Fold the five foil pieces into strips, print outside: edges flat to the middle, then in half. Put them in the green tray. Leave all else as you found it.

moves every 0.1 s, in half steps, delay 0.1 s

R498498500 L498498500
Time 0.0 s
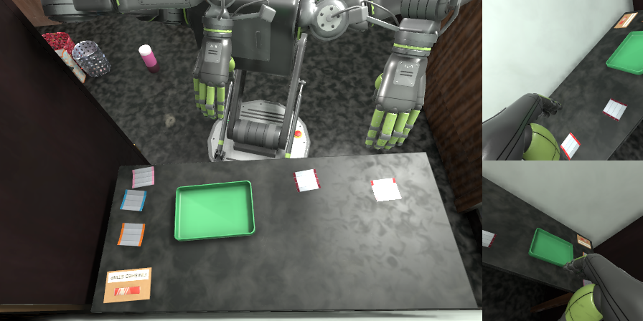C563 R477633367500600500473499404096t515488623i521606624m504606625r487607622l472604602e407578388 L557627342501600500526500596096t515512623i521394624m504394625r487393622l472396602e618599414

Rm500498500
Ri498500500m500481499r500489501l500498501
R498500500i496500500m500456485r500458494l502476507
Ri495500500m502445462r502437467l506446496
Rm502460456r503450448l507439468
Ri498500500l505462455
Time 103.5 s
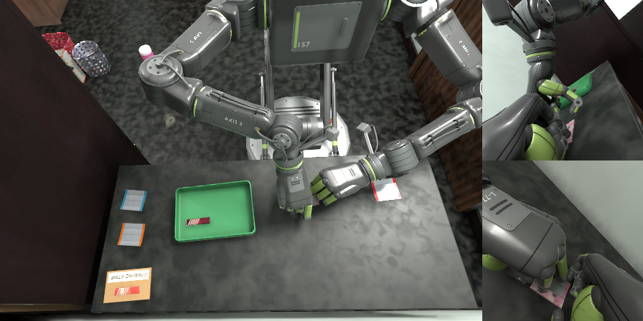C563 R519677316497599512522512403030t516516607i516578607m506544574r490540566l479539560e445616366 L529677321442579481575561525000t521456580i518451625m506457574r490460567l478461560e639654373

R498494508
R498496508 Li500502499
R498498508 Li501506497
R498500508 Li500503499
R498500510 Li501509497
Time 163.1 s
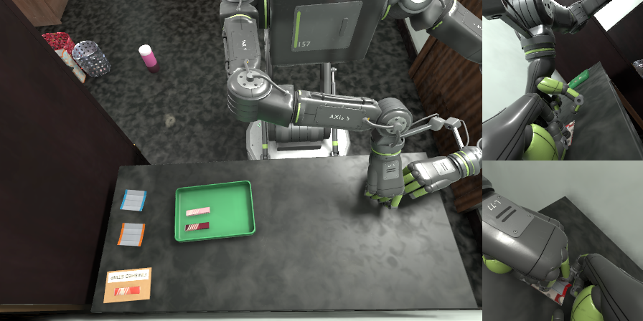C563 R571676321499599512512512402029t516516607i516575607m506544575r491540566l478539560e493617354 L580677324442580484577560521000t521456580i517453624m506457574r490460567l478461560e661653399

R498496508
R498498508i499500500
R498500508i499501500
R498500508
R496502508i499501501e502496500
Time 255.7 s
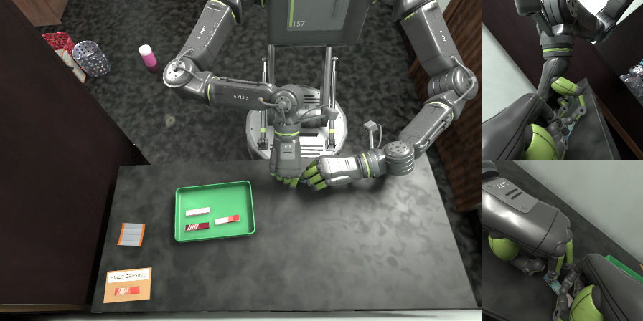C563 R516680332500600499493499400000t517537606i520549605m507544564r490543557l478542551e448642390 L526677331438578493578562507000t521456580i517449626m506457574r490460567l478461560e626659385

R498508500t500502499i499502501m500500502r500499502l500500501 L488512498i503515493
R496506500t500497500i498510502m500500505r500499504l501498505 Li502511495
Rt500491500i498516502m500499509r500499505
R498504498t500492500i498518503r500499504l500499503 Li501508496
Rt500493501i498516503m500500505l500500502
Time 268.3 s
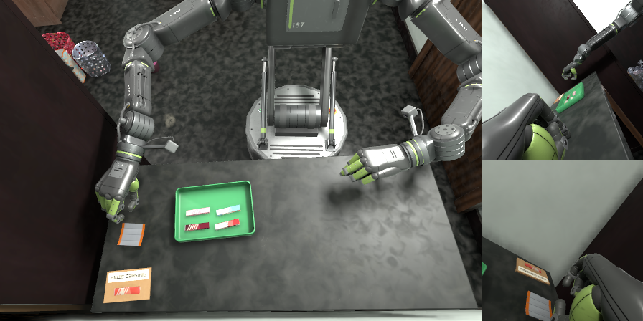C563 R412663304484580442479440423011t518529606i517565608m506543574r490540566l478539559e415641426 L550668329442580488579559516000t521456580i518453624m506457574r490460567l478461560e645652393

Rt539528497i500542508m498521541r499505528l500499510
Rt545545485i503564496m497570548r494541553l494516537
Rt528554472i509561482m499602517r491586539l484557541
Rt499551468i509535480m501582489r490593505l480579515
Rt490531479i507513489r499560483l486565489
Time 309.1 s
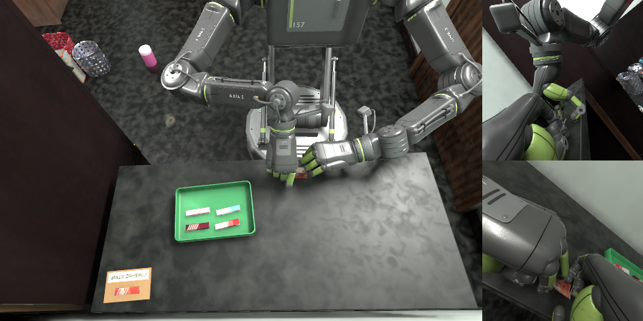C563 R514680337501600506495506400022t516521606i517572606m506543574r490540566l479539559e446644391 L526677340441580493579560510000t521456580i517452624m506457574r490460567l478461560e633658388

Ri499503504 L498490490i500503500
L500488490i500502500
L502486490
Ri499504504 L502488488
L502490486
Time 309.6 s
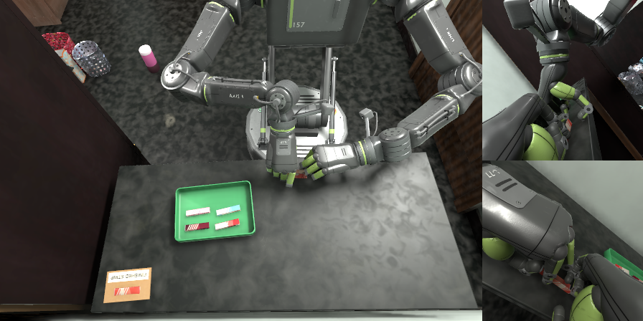C563 R514680337501600505495505400022t516521606i517572606m506543574r490540566l479539559e446644391 L526675337441580493580560510000t521456580i517453624m506457574r490460567l478461560e632656386

Ri499504504 L500494486i500499500
L498498488
Ri499505504 L498500492
L498502496i500498501
R498506504 L498504498
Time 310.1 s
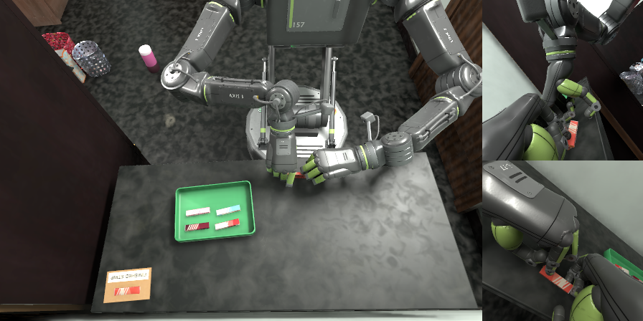C563 R514679337501600505495505400022t516521606i517572607m506543574r490540566l479539559e446644391 L526674334441580493579560510000t521456580i518454624m506457574r490460567l478461560e630656385

R498502504i498506504
R498500502 L498504500i499498501
R498498500 Li499498501
R498498498 L496506500
R498496496i499504502
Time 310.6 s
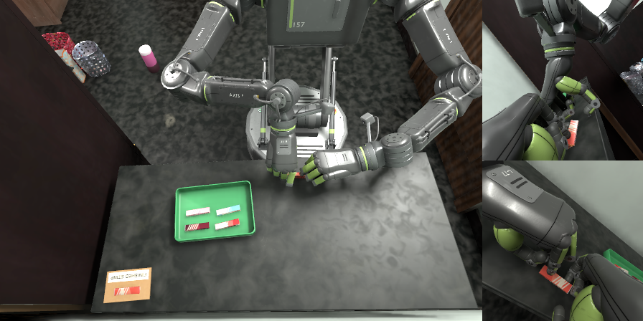C563 R514679337500600506495506400024t516521606i516575610m506543574r490540566l479539559e446643391 L526675333441580493579560510000t521456580i517452625m506457574r490460567l478461560e630656385

R498494492i499502501 L498502502
R500494490i500501500 L500502502
R500490490 L500502500
R500486492i501497498 L500502500
R500486500i501497498 L500502500
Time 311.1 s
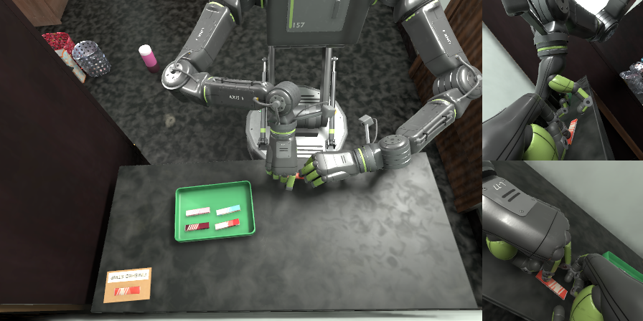C563 R514677334500600507495507400025t516520606i516576610m506543574r490540566l479539559e447642390 L525676333441580493579560510000t521456580i517453624m506457574r490460567l478461560e629657385

R500490508502500500500 L500504500
R500494512i500499499
R500498512
R500500508
hold
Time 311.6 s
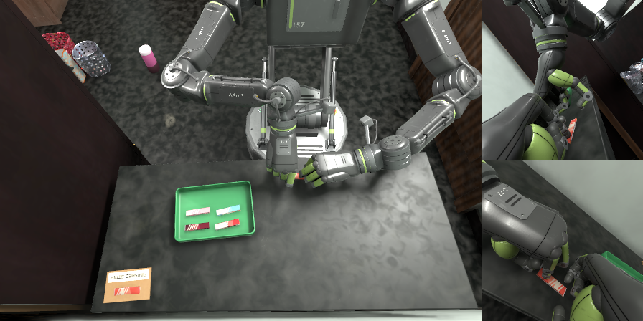C563 R514676336500600508495508400023t516521606i516573608m506543574r490540566l479539559e447642390 L525676333440580493579560510000t521456580i517452625m506457574r490460567l478461560e629657385

hold
R502504508500506500500
R504508514500512500500
R504512512
R502514506 L500502502
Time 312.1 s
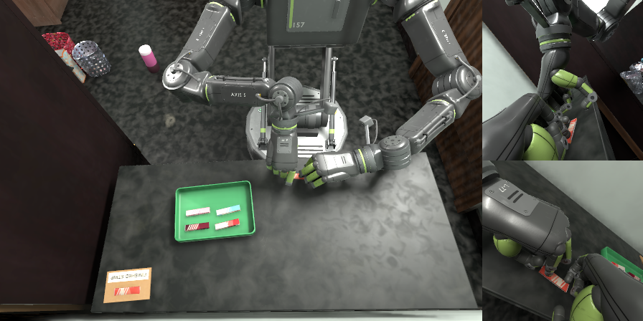C563 R515677338501600508490508401023t516521606i516573608m506543574r490540566l479539559e448643390 L525676333440580493579560510000t521456580i517452625m506457574r490460567l478461560e629657385

R500510502 L500496502
L502490502500502500500
L506490504500508500500
L508494504500512500500i500499500
L506504502
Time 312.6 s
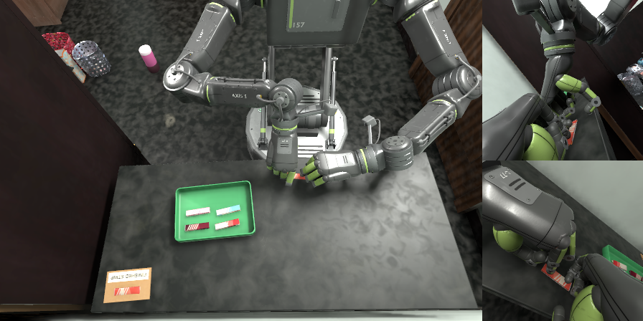C563 R515679338501600507489507401023t516521606i517573607m506543574r490540566l479539559e448644390 L526675333440580495580560507000t521456580i517453624m506457574r490460567l478461560e629657385

L502512502
R500494504 L504518502i500498501
R500488502500500500500t500502500i500500501 L506524504
R504488490492500500500i500498500m500500499r500500499 L506532504i500499501
R506492478484500500500t500504499i500496499m500500497r500500497l500500498e504492496 L504538504i500503499
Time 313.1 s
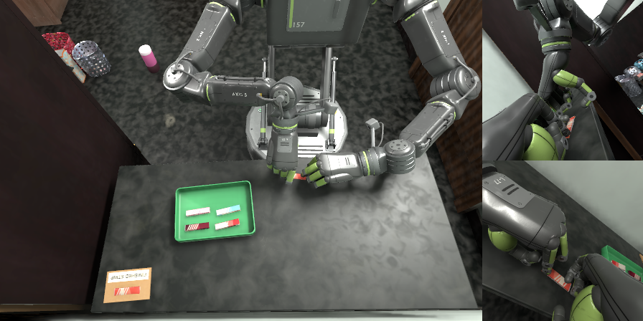C563 R515677338501600507489507401022t516521606i517573608m506543574r490540566l479539559e448643390 L527677333439579496579561505000t521456580i517447626m506457574r490460567l478461560e628659386

R504498474488500502500t501504500i501495500m500500501r500500501l500500501 L504542502i501508498
R498502476t500501500i500499500m500500501r500500501l500500501 L504544504i502513496
R498508484498500500500t500502499i500497499m500500499r500501499l500501499 L502546504i503517496
R498510492t500502500i500496500m500500501r500501500l501500500 L500546504i503519495
Rt501503500m500500501r500500501 Li503521495
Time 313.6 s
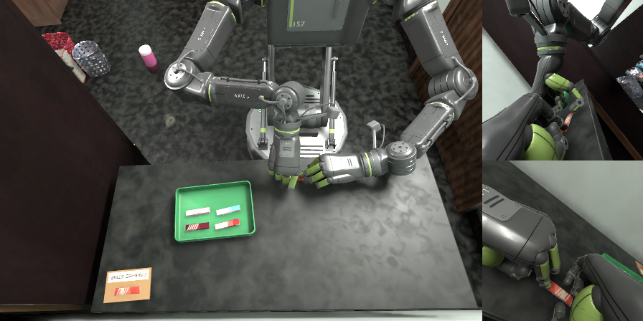C563 R515678333500600499489499401016t517525606i517568607m506544573r490540565l478539559e449643389 L529679333437578495578563505000t521456580i515436628m506457574r490460567l478461560e628661387

R498504498t501499501i500500501 Li503525493
Rt500502499i500498499m500500499r500500499l500500499 Li504528492
Rt500502500i500499500m500501500r500501500l500501500 Li505530491
Rt500501499i500497499m500500499r500500499 Li505531490
Rt500500501i500500501m500500501r500500501l500500501 L500546502
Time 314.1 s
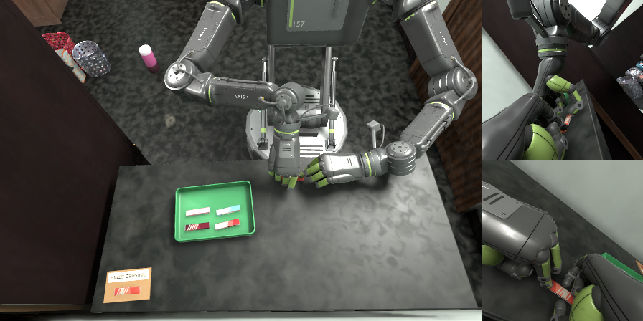C563 R515679333500600499489499401011t517528606i518565607m506544574r490541565l479539559e449643390 L528679333437578495577563505000t521456580i516437628m506457574r490460567l478461560e628661387

Rt500501501 Li504532489
Li504533488
Li504534487
R500502496 Li507534487
Li507535486
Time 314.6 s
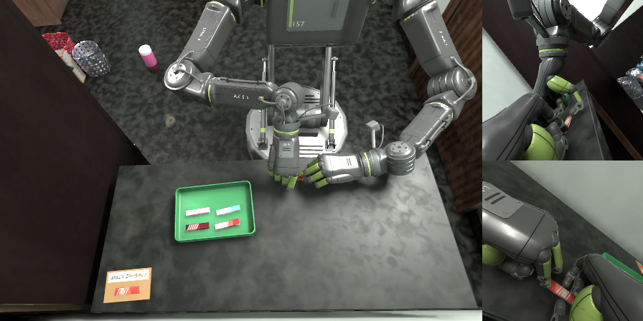C563 R515679333500600499489499401010t517529607i518565608m506543574r490540566l478539560e449643390 L528678333437577495577563505000t521456580i515440628m506457574r490460567l478461560e628662387

Li508536485
Li508536484
Li508537484
R500502496 L500544502i508537483
R498506494 L492534500i508537483e494492492
R496510494 L488522500
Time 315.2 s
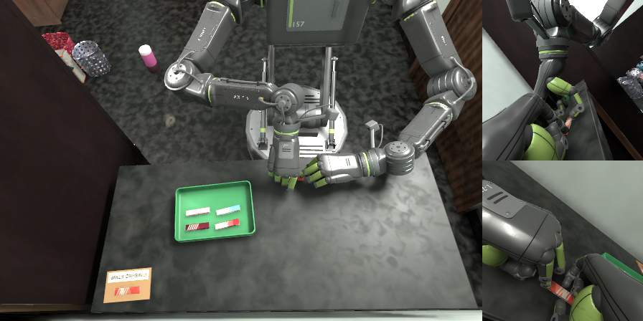C563 R515679332500600499489499401010t517529607i518565608m506543574r490540566l478539560e449643390 L527678333437578495577563505000t521456580i516444627m506457574r490460567l478461560e628661387

R498510496 L486512500i508534483
R500508498 L490508502
R500508500t500505500i500495500 Li507525484
R500508500502500500500 Li506521486
Rt501502500 Li505518488
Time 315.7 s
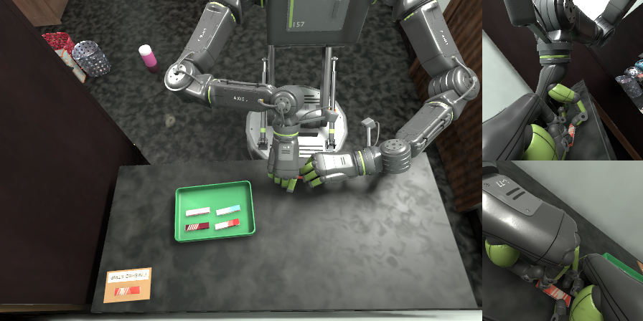C563 R515680332500600499490499401008t517530606i518562607m506543574r490540566l478539560e449644390 L524676333439579496579561505000t521458581i519464620m506457574r490460567l478461560e626658384

Rt501498500i501496500
Ri500496500 Li504513491
Ri500496501 Li504512492
Ri500496501 Li503511493
Ri500496501 Li503509494
Ri500500501 Li502508495
R500510504502500500500t500503499i500498499m500500499r500500499l500500499 Li502507496
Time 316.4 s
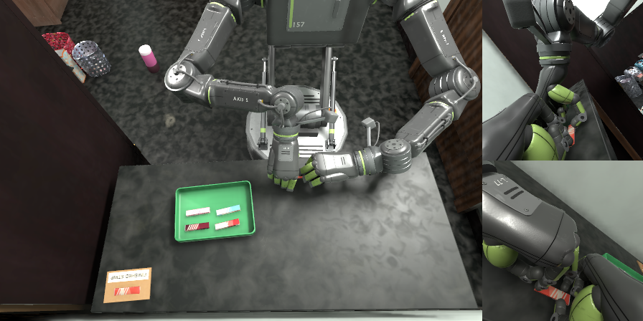C563 R515680331500600499489499401006t518529606i519556608m506543574r490540566l478539560e449644390 L524676333440580496579561505000t521458581i520465619m506457574r490460567l478461560e626657384

Rt500505498i500497498m500500497r500500497l501500497 Li502505497
R500508504t500504499 Li501504498
Rm500500497r500500497l501501497 Li501503499
Rt500501499m500500497r500500497l501500498 Li500502499
Ri501495498m500500497l500500498 Li500499500
Rm500500497r500500497l500500498 Li499500500
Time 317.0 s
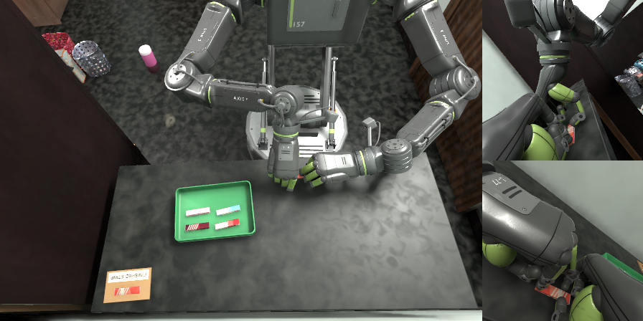C563 R515680332500600499489499401004t517532606i518558608m506544570r490540562l479540556e449644390 L525676333440580496580560505000t521458581i519461621m506457574r490460567l478461560e627658384

Li499500500
Rm500500497r500501498l500501498 Li499500500
L498512502i500501500
Rt501500500i501497499m500501498r500501499l500501499 L496502502i500501500
Ri500497499m500501500r500501500 L498490502i499500500
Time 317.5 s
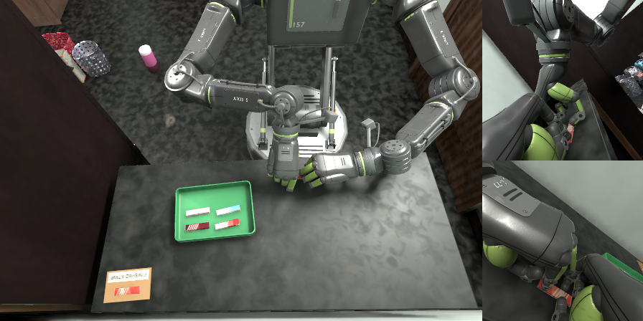C563 R515680331500600499489499401003t517532605i519557607m507544566r490541559l478540553e449644390 L525676333440580496580560505000t521457580i518456623m506457574r490460567l478461560e626658384

R500502502t500499501m500500501l500500501 L512482500
R500496504i500498500m500500502r500500501 L532474494i499498501
R500484504r500500502l501499502 L552468494i499498501
R498472502m500500502 L558466496i500498501
R490460498t500501500i500498500 L540474504i500498501
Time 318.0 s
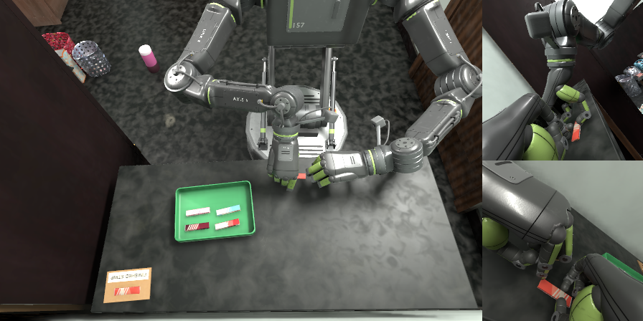C563 R515679332500600500489500401004t517531606i519556607m507544567r490541560l478540554e449643390 L531672332440580496580560505000t521456580i518454624m506457574r490460567l478461560e630655385

R476456492500498500500m500500502r500500501l500500501 L516482510
R452460480500494500500 L504482516e516486504
R432470472500490500500t500502499m500500501 L506478518
R420482468500490500500i500498499 L506476522
R416490466498490500500r500500501 L506478522
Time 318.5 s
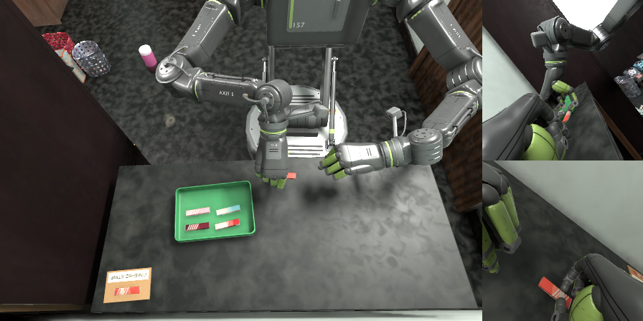C563 R503669327500600500494500400003t517532607i519556608m507544569r490541561l479540556e440638394 L537665335440580496580560505000t521456580i518452625m506457574r490460567l478461560e637651387

R418498466498490500500m500500501e460492530 L506478520
R418498466500490500500i500499500l500500501e464490528 L508476520
R420498468500490500500t500504501i500497501m500500505r500499504l500499504 L508476520
R450498480 L504486514
Rt500504500
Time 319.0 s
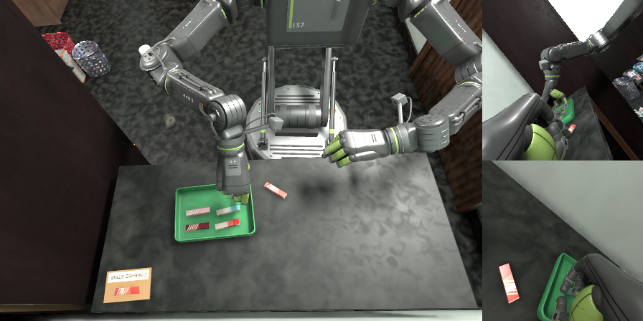C563 R483669318500600500503500400000t517534606i519553608m507544571r491541563l478540557e433637400 L539660339440580496580560506000t521456580i518452625m506457574r490460567l478461560e641649389

Rt500504500
R502498502t500500499i499504500
R508494504500506500500t500488501i498515500 L492502496500502500500
R516488508500514500500t500488501i498515499 L478506486500504500500
R528490512500524500500 L466510474500506500500
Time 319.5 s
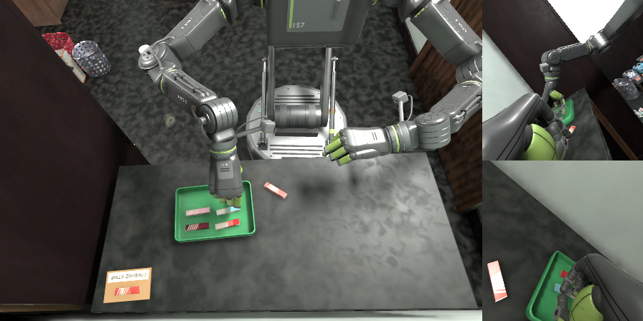C563 R481668317500600500502500400000t517535606i518557608m507544574r491540566l478539560e433636400 L538660339440580497580560505000t521456580i518452625m506457574r490460567l478461560e640649389

R538494514500532500500t500497499 L456514464500508500500
R540496516500534500500i500501500 L452516462500510500500
R542496516500536500500 L450516462498510500500
R542498516500536500500 L450516462498508500500
R542500516500534500500 L450516460498508500500
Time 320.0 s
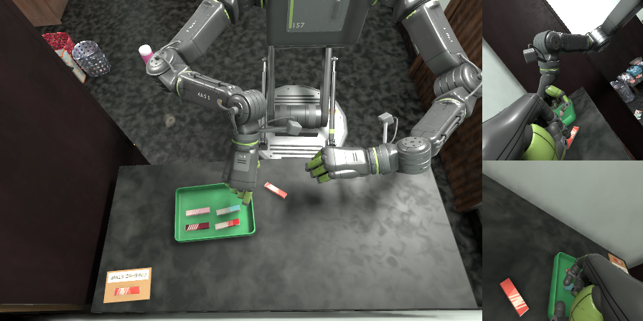C563 R490667321500600500474500404014t517527606i517567607m507544574r491540566l478539560e440636394 L526664330440580502580560499000t521456580i518452625m506457574r490460567l478461560e624652380

R542508516500534500500 L452518460500508500500
R540516516502534500500 L454522464500508500500
R530530514502526500500 L466526474498506500500
R518542508500516500500e522516492 L480528486
R508534506500508500500 L492518494
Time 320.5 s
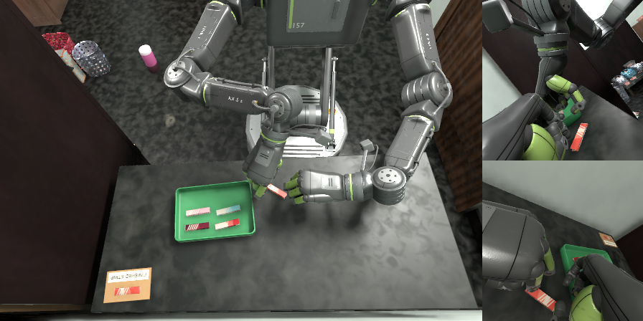C563 R501671324500600500446500416014t517526606i517567607m507544574r491540566l478539560e451639387 L514671320440580506580560492000t521456580i518452625m506457574r490460567l478461560e602650374

R504512504 L498506498500500500500
R502500502
hold
hold
hold
hold
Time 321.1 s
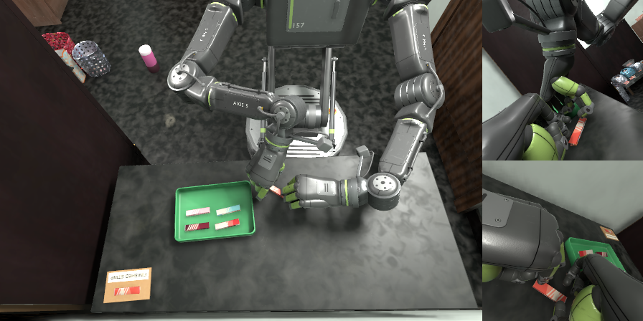C563 R502676325500600500443500418014t517526606i517567607m507544574r491540566l478539560e452640387 L513673319440580506580560492000t521456580i518452625m506457574r490460567l478461560e599650374

R502494504
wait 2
R500498502
hold
R500500500 L500500504
R500504500500494502500 L498506506
R498508500500492502500 L496512506
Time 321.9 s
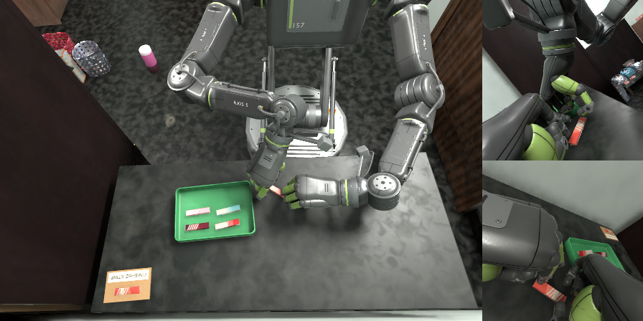C563 R502675325500600500443500418014t517526606i517567607m507544574r491540566l478539560e452640387 L513673319440580506580560492000t521456580i518452625m506457574r490460567l478461560e599650374

R498510500 L496514504
R500510500 L498512504
R502514500t500503499i500497499m500500499r500500499l501500499 L502512502
R502514502t500501500i500499500m499500500r499500500l501500500 L504510502
R500512502t500502500i500498500m500500499r500500499l500500499
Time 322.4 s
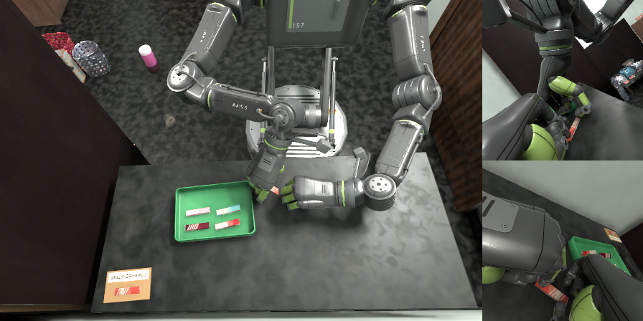C563 R502678324499600500446500416014t517527606i517567607m507544574r491540566l479539559e452642388 L512677320440580506579560492000t521456580i517451625m506457574r490460567l478461560e598652375

R498508502t500499501i500500501m500500501r500500501l500500501 L502508502
R500506502t500502500i500498500m500500499r500500499l500500499 Li500503499
Rt500503499i500496499m500500497r500500497l501500497
Rt500504499l501500497 Li500504499
Rm500500497r500500497l501500497 Li500504499
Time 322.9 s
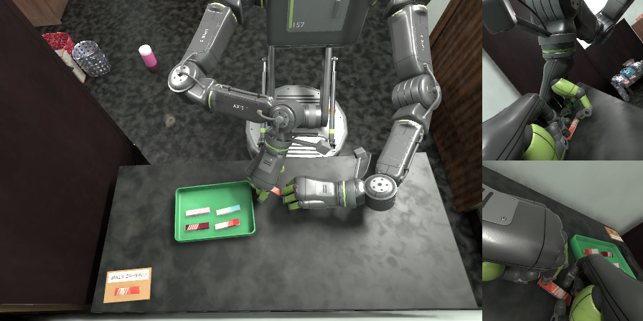C563 R502680324500600500446499416009t517530605i518563606m506544572r490540563l479539557e452643388 L513677320440580506579560492000t521456580i517450625m506457574r490460567l478461560e598652375

Rt500503500i500498500m500500497r500500497l500500498 Li500505498
R500504502m500500497l500500498
Rm500500497r500500497l500501498 Li501505498
Ri500498500m500500497r500501498
Rt500502500l500501499
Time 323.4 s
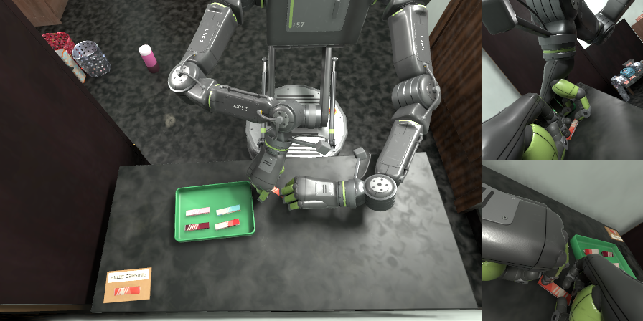C563 R502680324500600500446499416005t517532605i518561606m506544567r490540559l479540554e452643388 L512677320440580506579561492000t521456580i517450625m506457574r490460567l478461560e598652375

Rm500501498r499501499l500501499
Ri500498501r499501499 Li501506498
Rt501502500r499501499
hold
Rt500502500i500498500r500501500
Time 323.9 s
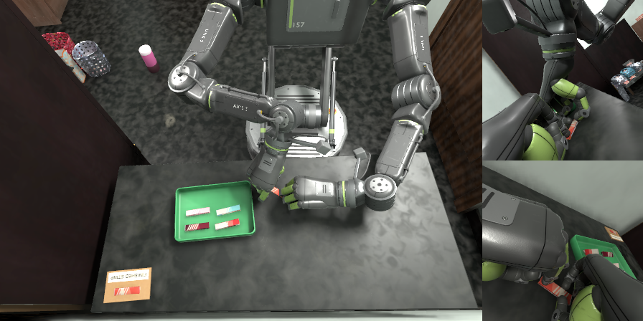C563 R502680324500600499446499416003t518534605i518559606m506545565r490541558l478541553e452643388 L512677320440580506579561492000t521456580i517450625m506457574r490460567l478461560e598652375

L502504502i501507498
Rt500501500i500499500m500500501 L500494502e504490496
L502484500i501507497
R498500502m500499502r500500501l500500501 L508476500
R498492502t500500501i500500501m500499502r500499502 L518472496i500499500
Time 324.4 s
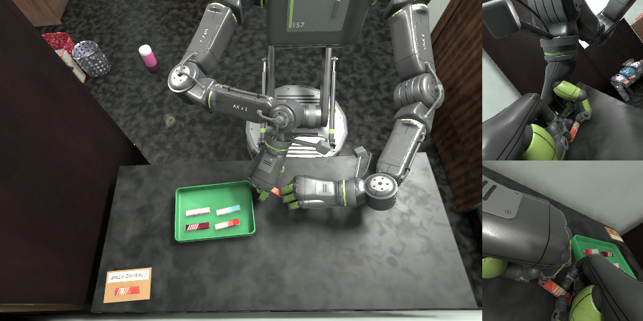C563 R502680324500600499446499416003t518534605i518559606m506545565r490542558l478541553e452643388 L513675320440580506580560492000t521457580i518456623m506457574r490460567l478461560e599651374

R500480502500500500500m500499502l501499502 L536468482i499495502
R498466500500498500500t500501500i500499500m500500502r500499502 L546466476
R488454498500492500500m500500502 L534472492
R476452494498484500500t500500501i500500501m500500505r500500504l500499503 L516480510i500499500
R474466494498484500500t499504501i500496501m500500506r500499505l500499505 L506486514
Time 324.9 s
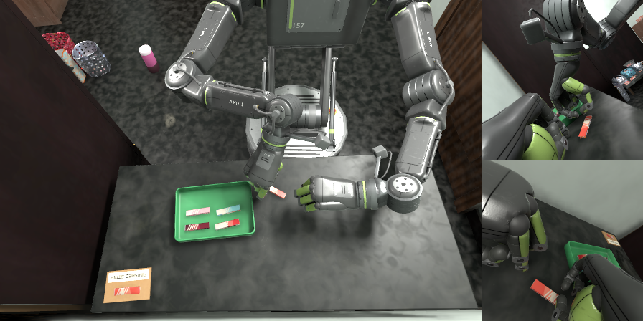C563 R500673324500600500450500414002t518535606i518559607m506544569r490541561l479540555e451640388 L521668316440580506580560492000t521456580i517452625m506457574r490460567l478461560e602647373

L502492508
Ri501495500 Li500501500
Rt500502500i501495500r500500501 Li500500501
R504502502500502500500t500488501i498512500 L494502504
R512510506500508500500 L478514508
